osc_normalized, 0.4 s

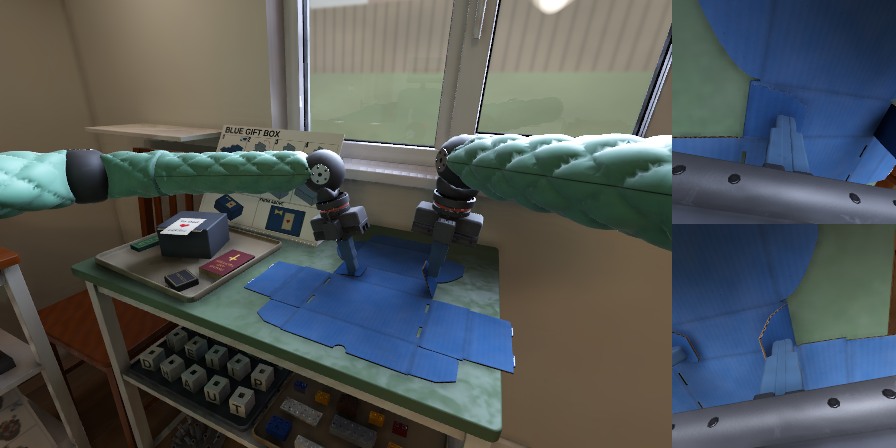R 863 -288 815, -1 10 -100, 11 -99 -10, 0. L 846 -121 780, 4 -34 -94, 11 -94 34, 0. Base. Camera 306 -401 1121, 80 48 -37, 52 -85 2

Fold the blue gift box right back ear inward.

[-0.021, 0.173, -0.177, 0.345, 0.037, -0.003, 0.99, 0.000, -0.003, 0.000, 0.000, 0.000, 0.000, 0.99, 0.000, 0.000, 0.000]
